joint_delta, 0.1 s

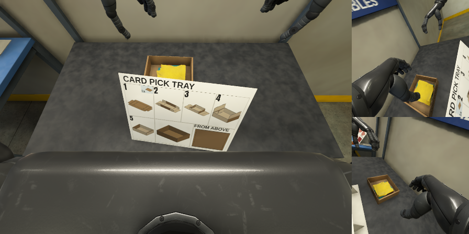R joints 119 81 -93 116 112 -56 10, 411 -256 373, 9 35 -93, 84 48 26, 72, tips 15 3 124, 21 90 125, 4 90 125, -12 91 122, -27 91 109. L joints 123 58 -101 117 113 -43 10, 413 96 368, 3 -30 -95, -62 74 -26, 72, tips 15 -4 124, 21 -90 126, 4 -90 125, -13 -91 122, -28 -92 108. Torso joints 327. Base. Head 0 66. Camera 59 -1 574, 39 0 -92, 0 -100 0

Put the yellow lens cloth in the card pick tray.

done
